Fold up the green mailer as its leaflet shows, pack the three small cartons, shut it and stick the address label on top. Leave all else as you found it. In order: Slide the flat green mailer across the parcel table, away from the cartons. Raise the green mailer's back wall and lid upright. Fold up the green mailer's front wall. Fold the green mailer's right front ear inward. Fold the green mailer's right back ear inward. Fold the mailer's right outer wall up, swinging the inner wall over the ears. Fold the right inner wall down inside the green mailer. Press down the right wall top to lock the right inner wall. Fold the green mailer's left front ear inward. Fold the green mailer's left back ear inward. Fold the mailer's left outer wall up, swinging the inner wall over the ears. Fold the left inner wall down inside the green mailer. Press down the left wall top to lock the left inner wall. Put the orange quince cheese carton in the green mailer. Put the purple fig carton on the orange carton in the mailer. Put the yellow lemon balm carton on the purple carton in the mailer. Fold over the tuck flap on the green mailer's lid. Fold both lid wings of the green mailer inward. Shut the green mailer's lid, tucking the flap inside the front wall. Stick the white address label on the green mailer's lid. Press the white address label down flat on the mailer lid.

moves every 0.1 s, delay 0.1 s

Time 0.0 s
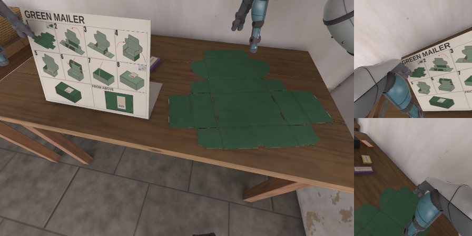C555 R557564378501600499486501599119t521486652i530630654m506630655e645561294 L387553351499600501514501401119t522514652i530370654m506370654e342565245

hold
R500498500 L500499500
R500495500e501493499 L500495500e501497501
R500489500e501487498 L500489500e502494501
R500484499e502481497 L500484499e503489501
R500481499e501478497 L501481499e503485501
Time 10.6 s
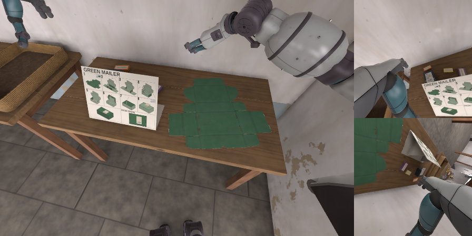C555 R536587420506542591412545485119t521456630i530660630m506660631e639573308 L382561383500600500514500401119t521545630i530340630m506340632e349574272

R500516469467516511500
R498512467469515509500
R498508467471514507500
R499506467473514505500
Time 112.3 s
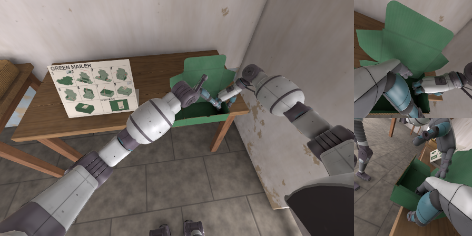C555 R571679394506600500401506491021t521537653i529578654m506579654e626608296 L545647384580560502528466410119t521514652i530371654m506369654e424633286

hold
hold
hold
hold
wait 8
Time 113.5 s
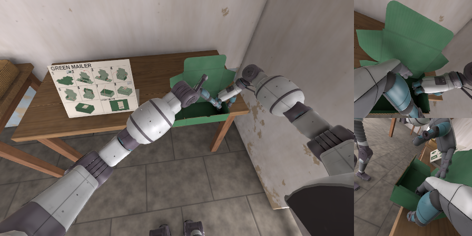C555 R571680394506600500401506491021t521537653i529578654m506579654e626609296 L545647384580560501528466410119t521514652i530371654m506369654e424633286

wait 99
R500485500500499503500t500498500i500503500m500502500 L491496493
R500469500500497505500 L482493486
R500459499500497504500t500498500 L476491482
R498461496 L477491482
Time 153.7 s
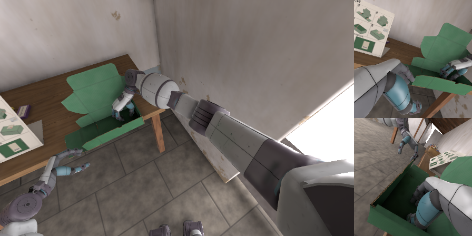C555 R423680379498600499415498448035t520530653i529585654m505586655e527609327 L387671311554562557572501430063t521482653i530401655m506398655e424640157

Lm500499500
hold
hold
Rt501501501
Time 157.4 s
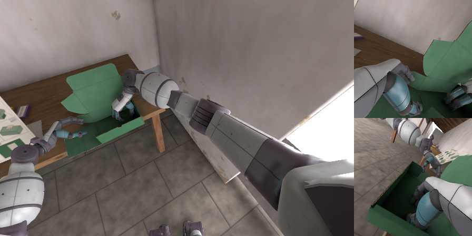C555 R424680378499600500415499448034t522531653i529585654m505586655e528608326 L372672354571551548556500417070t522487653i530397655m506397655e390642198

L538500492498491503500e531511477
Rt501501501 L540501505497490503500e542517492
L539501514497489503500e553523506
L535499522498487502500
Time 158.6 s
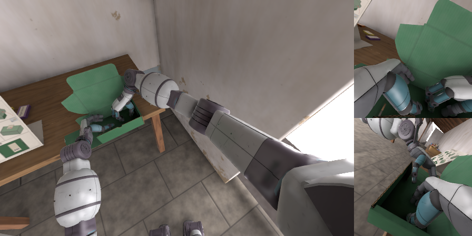C555 R424680379499600500415499448034t521531654i529585654m505586655e528608327 L398672365546557568583500444070t521487653i530397655m506397655e433657205

hold
L499503501
L498504501
hold
hold
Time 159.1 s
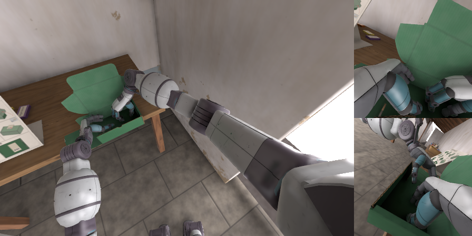C555 R424680379499600500415499448034t521531653i529585654m505586655e528608326 L398673365546557568583500444070t522487653i530397655m506397655e432657205

hold
L488500489500508500500t499504500i500497500m500497500e472494487
L475499477500516500500t499508500i500494500m500494500e446487477
L465498469500520500500t499513499i500491500m500490500e428479471
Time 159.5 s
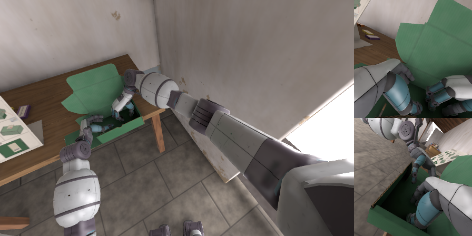C555 R423680379499600500415499448033t521532653i529585654m505586655e528608326 L395673362550558565579500439073t521489653i530395655m506396655e422655201

L466498468501519499500t500516499i500490500m500489500e423471470
L465495465500515498500t500516499i500491500m500491500e431467468
L465492461499510497500t501513499m500494500e446467466
L466490457498503495500e463470461
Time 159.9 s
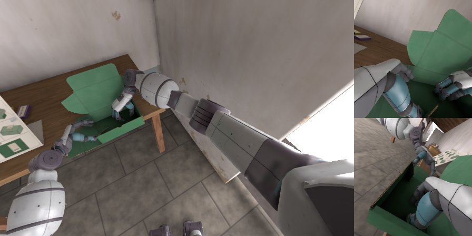C555 R424680379499600500415499448035t522530653i529585654m505586655e529608326 L383671348564557551563499422101t521505653i530384655m506383655e397643189

L468490454498497494500t500498500
L472490451497494493500t500493501
L478492449496493493500t500493501
L486496446495492493500
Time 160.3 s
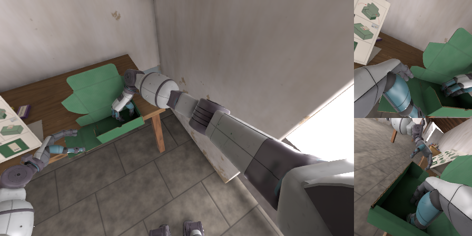C555 R424680379499600500415499448034t521531653i529585654m505586655e528608326 L371666329567553552566492425103t521506653i530382655m506382655e393634171

L493501445494491493500t500498500
L498505444494491493500
L501510448494492494500
L507524461495494495500
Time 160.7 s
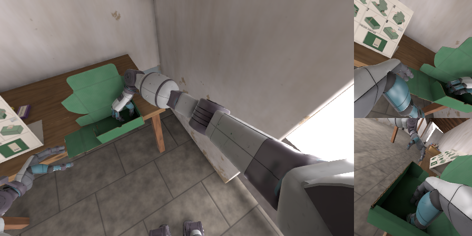C555 R424680379499600500415499448034t521531653i529585654m505586655e528608326 L368666306564551557573480435100t522503653i530382655m506382655e402628152

L513538478497496497500
L517548494498498498500
L516549505
L511538518
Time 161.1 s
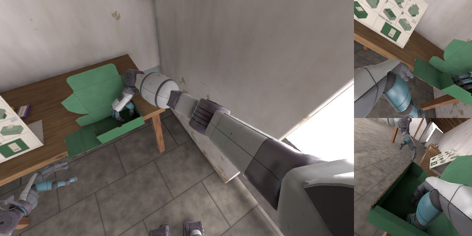C555 R424680379499600500415499448034t521531653i529585654m505586655e528608326 L373681298564551558576474440100t522503653i530382655m506382655e411631150

L503525528e501519527
L497512534
L494506533
L495501522
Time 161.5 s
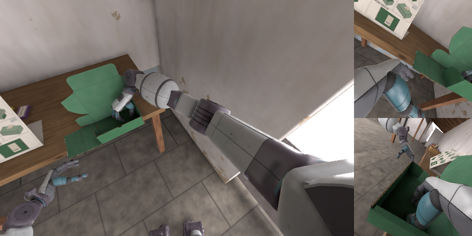C555 R424680378499600500415499448034t521531653i529585654m505586655e528608326 L375690309564551558575474440100t522503653i530382655m506382655e410638161

hold
hold
L499501500
L499501498t500497500i500502500m500501500
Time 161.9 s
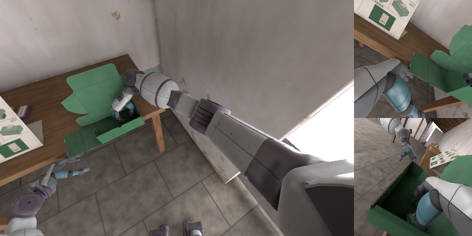C555 R424680379499600500415499448034t521531653i529585654m505586655e528608326 L374690312564551558575474440100t522503653i530382655m506382655e409638163

L502501483t500493500i500505500m500505500
L505499467t500490500i500508500m500508500
L502489463t500489500i500510500m500511500
L497477471t500494500i500505500m500511500
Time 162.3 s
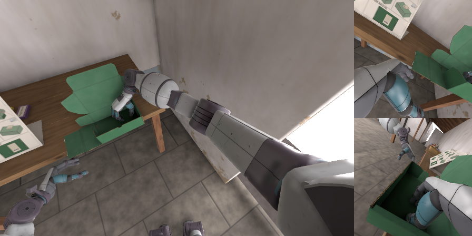C555 R424680378499600500415499448034t522531653i529585654m505586655e528608326 L375690303563552558576474440086t522495653i530388655m506387655e412634153

Rt500499501 L490467483t500495500i500505500m500505500
L486462492t499500500i500501500m500500499
L483459500501501500500t500492500i500506500m500501499
L484461506501503502500t500499500i500501500m500502500
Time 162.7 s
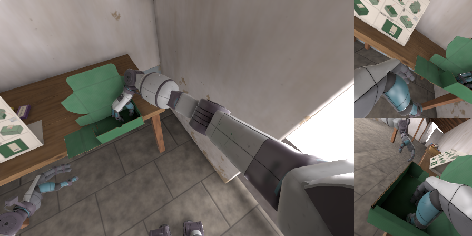C555 R424680378499600500415499448034t522531654i529585654m505586655e528608326 L371676297563552558576474440075t521490653i530394655m506394654e407627147

L489475523503508505500t500496500i500503500m500502500
L495490540504513508500t500501500m500501500
L497501550505515510500i500501500m500501500
Rt501500500 L498503552505515510500
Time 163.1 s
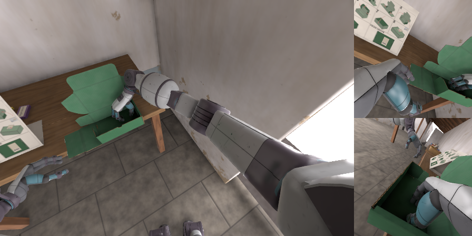C555 R424680379499600500415499448034t521531654i529585654m505586655e528608326 L367667307566555552569483430069t521486653i530397655m506396654e394628158

L500505552506514510500
L503505552506512509500
L511507550505506506500e495517544
L519509547504500502500e508521537
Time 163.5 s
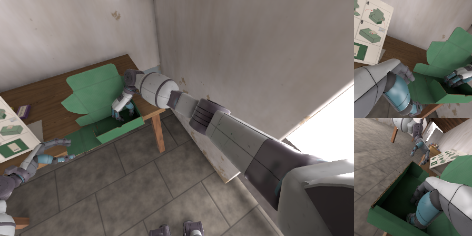C555 R424680379499600500415499448034t522531653i529585654m505586655e529608326 L369669330567559544556499417069t521487653i530397655m506397654e386633177

L526511543503495499500e519523530
Rt499500500 L529512539502493497500e525524526
L530507534502492498500
L531506529501491499500
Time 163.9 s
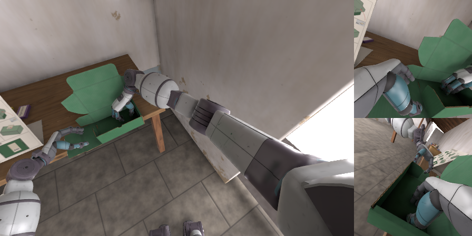C555 R424680378499600500415499448034t521531653i529585654m505586655e528608326 L380672346565556551562500421069t521487653i530397655m506397654e394642188

L532503526500490500500
L532502526499488501500
L529501526499486501500
L525501526498485501500e570524528
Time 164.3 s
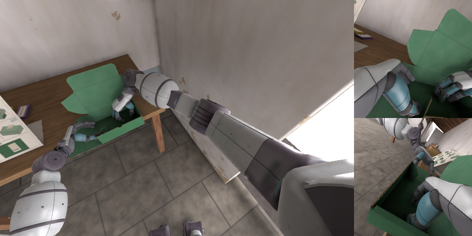C555 R424680379499600500415499448035t521530653i529585654m505586655e529608326 L391673355558556559571500430069t521486653i530397655m506397654e415652196

L519501525499484500500t500501500e563518528
L514501523499484500500e555512526
L508502515500489501500e536507517
Lt501501500e517503508
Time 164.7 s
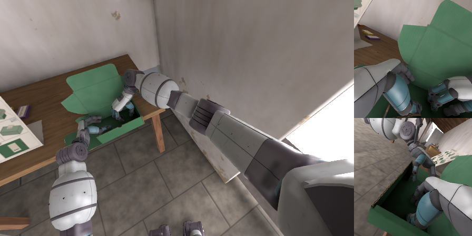C555 R424680379499600500415499448034t521531653i529585654m505586655e528608326 L397673365544557569584500446069t521487653i530397655m506397654e435657206

Lt501501500
hold
Rt500499500 Lt500501500
hold
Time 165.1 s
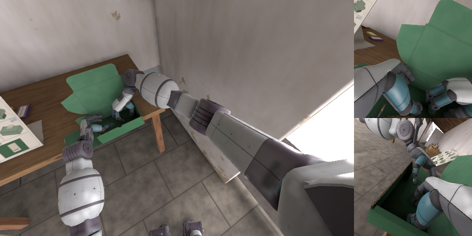C555 R424680378499600500415499448034t521531653i529585654m505586655e528608326 L398672366542557570585501448070t522487653i530397655m506397654e437658206

L500502500t499501500
hold
Rt500500501
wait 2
L488501488500508499500t499504500i500496500m500496500e471494486
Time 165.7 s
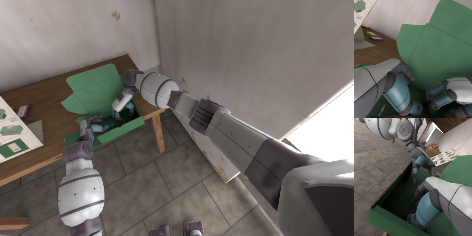C555 R424680378499600500415499448034t521531653i529585654m505586655e528608326 L398673366542557570585501448070t522488653i530397655m506397654e437658206

L477500476499516499500t499509500i500493500m500493500e444488475
Rt500499501 L467499469500520500500t499513500i500490500m500490500e431482471
L468498469501520500500t499516499i500489500m500489500e429477472
Rt500499501 L467495467501518499500t500515499i500491500m500491500e430472470
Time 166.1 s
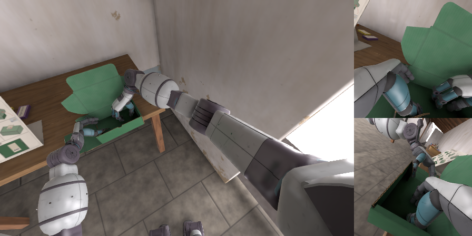C555 R424680379499600500415499448035t521530653i529585654m505586655e529608327 L390673356556558560573500432087t521497653i530389655m506389654e414652196

L466494462499515497500t500512499e440470469
L465490458499507495500e463475466
L466487455498499494500t501500500
Rt499499500 L471489451497494494500t501493501
